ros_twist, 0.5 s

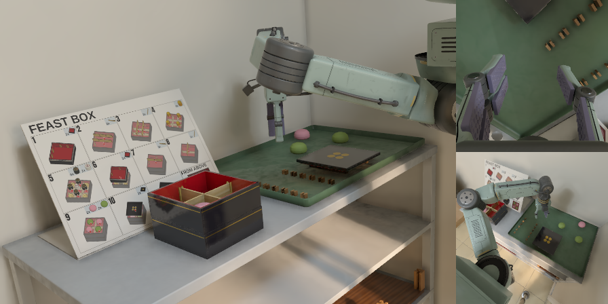R 677 28 114, 0 0 -100, -73 69 0, 60. Base. Camera -222 1027 458, 71 -64 -28, -69 -72 -10

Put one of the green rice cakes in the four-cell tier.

twist: {linear: {x: 0.086, y: -0.216, z: -0.028}, angular: {x: 0.00, y: 0.00, z: 0.00}}
gripper: {position: 0.060}
cmd_vel: {linear: {x: 0.000, y: 0.000}, angular: {z: 0.000}}
